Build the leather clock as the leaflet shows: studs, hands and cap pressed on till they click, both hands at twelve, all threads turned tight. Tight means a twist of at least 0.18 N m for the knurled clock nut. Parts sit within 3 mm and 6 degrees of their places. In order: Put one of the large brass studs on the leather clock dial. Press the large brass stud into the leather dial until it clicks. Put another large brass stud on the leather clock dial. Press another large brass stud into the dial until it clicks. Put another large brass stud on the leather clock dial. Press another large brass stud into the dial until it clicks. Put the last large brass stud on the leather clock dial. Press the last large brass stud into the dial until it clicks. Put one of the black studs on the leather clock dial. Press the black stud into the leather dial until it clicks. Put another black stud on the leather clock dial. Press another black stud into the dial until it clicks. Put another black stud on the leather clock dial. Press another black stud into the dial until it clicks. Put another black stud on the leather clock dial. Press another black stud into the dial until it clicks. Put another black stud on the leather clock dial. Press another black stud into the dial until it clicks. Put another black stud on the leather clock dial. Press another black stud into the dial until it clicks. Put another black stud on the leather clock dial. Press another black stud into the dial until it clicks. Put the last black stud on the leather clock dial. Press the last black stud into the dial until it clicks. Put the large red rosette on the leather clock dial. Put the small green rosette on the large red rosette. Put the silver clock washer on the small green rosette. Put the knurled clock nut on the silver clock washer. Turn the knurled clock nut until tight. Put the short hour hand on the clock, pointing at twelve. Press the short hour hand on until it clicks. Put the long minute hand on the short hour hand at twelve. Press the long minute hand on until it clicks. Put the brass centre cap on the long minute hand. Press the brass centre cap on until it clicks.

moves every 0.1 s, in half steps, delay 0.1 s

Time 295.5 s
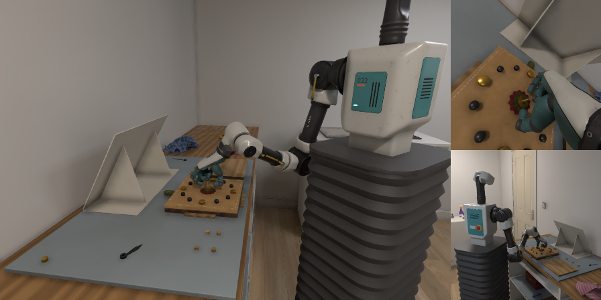C517 R483595454500600500401500517024t516520606i517574608m507543574r490540565l479539559e573579482

R501464498
R501476498
R501488498
hold
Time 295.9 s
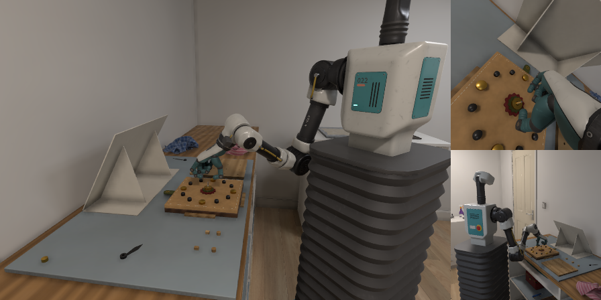C517 R483588454500600500401500516024t516520606i517574608m507543574r490540566l479539560e570579481

hold
hold
B506503504
B515508511
B526514518
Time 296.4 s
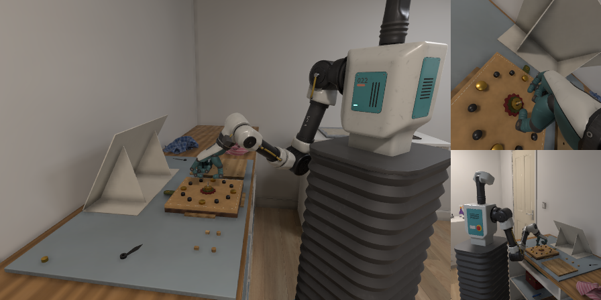C517 R483588454500600500401500516024t516520606i517574608m507543574r490540566l479539560e569579480

B535519524
B542523529
B544524531
B544524530
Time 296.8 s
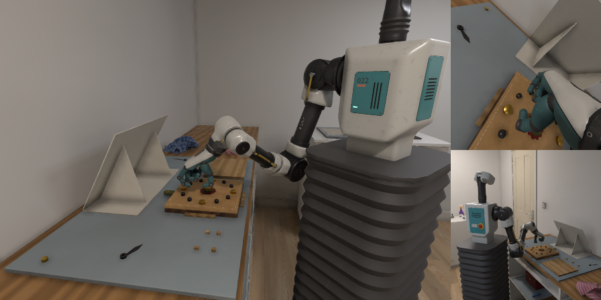C517 R474588431500600500400500509024t516520606i516574608m507543574r490540566l479539560e559579462

B540522528
B534518524
B525513518
R504494505499500502500 B515508511
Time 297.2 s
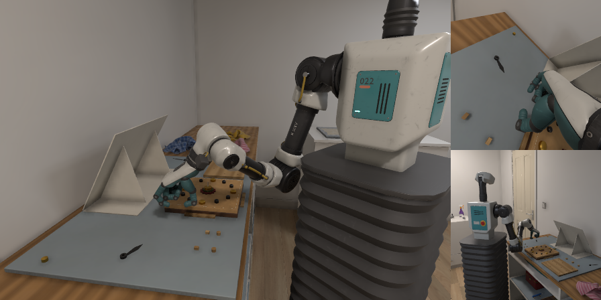C517 R465588401501600500400501501024t516520606i516574608m507543574r490540566l479539560e547579442

hold
hold
hold
R502498497
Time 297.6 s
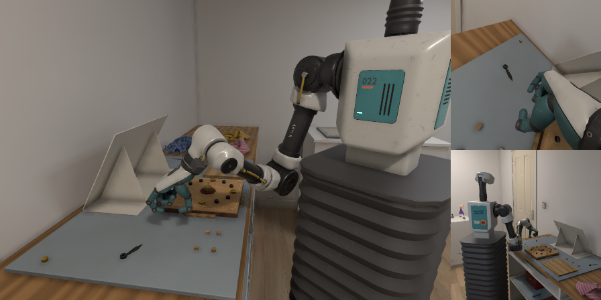C517 R464588395500600500400500499024t516520606i516574608m507543574r490540566l479539560e545579438

hold
hold
hold
hold
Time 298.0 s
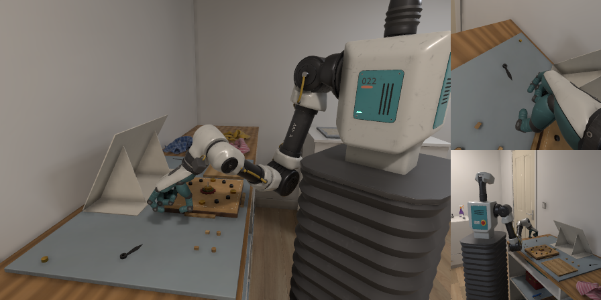C517 R464588395500600500400500499024t516520606i516574608m507543574r490540566l479539560e545579437

hold
R493500493500508500500
R482506483500518500500
R469512474500528500500t501503500i501496499m500500499r500500499l500500499
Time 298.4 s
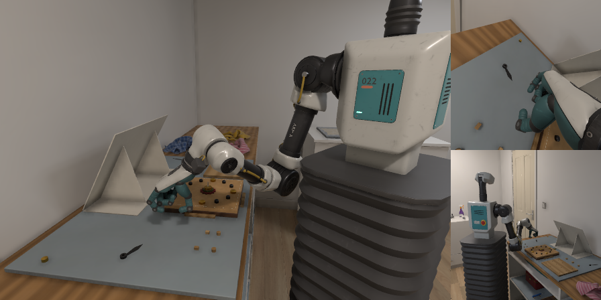C517 R463588395500600500400500501024t516520606i516574608m507543574r490540566l479539560e545579436

R459516467502538501500t501504500i501495500m500500501r500500501l500499500
R450520463502546501500
R447522461502550501500t500501500i500499500m500500501r500500501
R445522460501550503500t500507498i500494498m500500498r500500498l500501498
